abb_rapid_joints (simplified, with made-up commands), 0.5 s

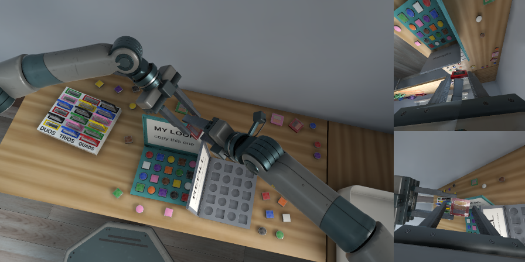R joints 108 76 -117 128 -92 33 77, 551 -264 268, 44 57 -69, -24 -67 -71, 80. L joints 80 4 -77 80 106 -64 140, 561 -244 280, -24 -66 -71, 94 -34 -1, 51. Torso joints 709. Camera 251 -254 978, 38 -2 -93, 14 -99 7
T_ROB_R: MoveAbsJ [107.8,76.0,-116.9,128.4,-92.4,33.4,76.7], v10, fine, tool0;
T_ROB_R: g_MoveTo 80.2;
T_ROB_L: MoveAbsJ [80.0,4.4,-77.5,80.0,105.8,-63.6,139.5], v10, fine, tool0;
T_ROB_L: g_MoveTo 51.3;
Set_torso [708.6];

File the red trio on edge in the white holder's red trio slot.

T_ROB_R: MoveAbsJ [110.7,77.0,-116.0,128.8,-91.0,41.3,74.4], v40, fine, tool0;
T_ROB_R: g_MoveTo 84.0;
T_ROB_L: MoveAbsJ [81.7,9.9,-77.2,81.8,106.8,-68.7,128.9], v100, fine, tool0;
T_ROB_L: g_MoveTo 46.4;
Set_torso [710.1];
